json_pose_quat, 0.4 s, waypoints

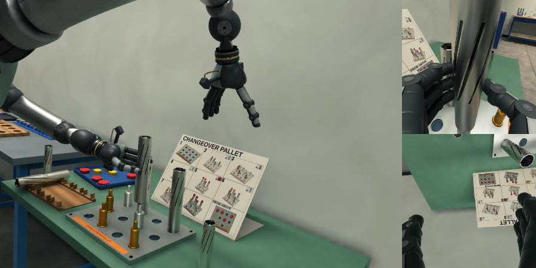R 563 -426 425, 35 0 -94, 1 100 0, 126, tips 0 -75 145, 23 74 147, 0 74 147, -23 74 147. L 493 -162 215, 34 -92 -20, -94 -35 0, 34, tips 0 26 144, 23 -25 146, 0 -26 147, -23 -26 146. Base. Camera -161 -928 524, 76 63 -18, 65 -75 12
{"right": {"position": [0.563, -0.426, 0.425], "rotation": [0.177, 0.003, 0.984, 0.002], "gripper": 0.126, "thumb": [0.000, -0.075, 0.145], "index": [0.023, 0.074, 0.147], "middle": [0.000, 0.074, 0.147], "ring": [-0.023, 0.074, 0.147]}, "left": {"position": [0.493, -0.162, 0.215], "rotation": [0.362, 0.636, -0.442, 0.519], "gripper": 0.034, "thumb": [0.000, 0.026, 0.144], "index": [0.023, -0.025, 0.146], "middle": [0.000, -0.026, 0.147], "ring": [-0.023, -0.026, 0.146]}, "base": [0.000, 0.000, 0.000]}

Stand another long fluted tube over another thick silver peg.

{"left": {"position": [0.492, -0.166, 0.175], "rotation": [0.349, 0.639, -0.452, 0.516], "gripper": 0.019, "thumb": [0.000, -0.003, 0.133], "index": [0.023, -0.009, 0.141], "middle": [0.000, -0.008, 0.141], "ring": [-0.023, -0.008, 0.141]}}
